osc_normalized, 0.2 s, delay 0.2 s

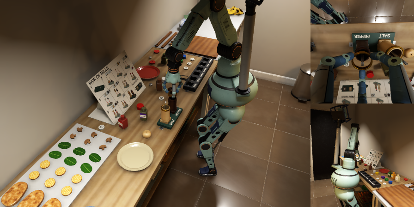R 337 275 153, 0 0 -100, 81 58 0, 48, tips 0 -31 147, 26 15 146, -30 17 146. Base. Camera 377 1540 1088, 4 -78 -63, -100 -4 -1

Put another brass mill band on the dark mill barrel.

[-0.001, 0.003, 0.003, 0.005, 0.002, 0.004, 0.53, 0.000, 0.000, 0.000, 0.000, 0.000, 0.000, 0.000, 0.000, 0.000, 0.000, 0.000, 0.000]
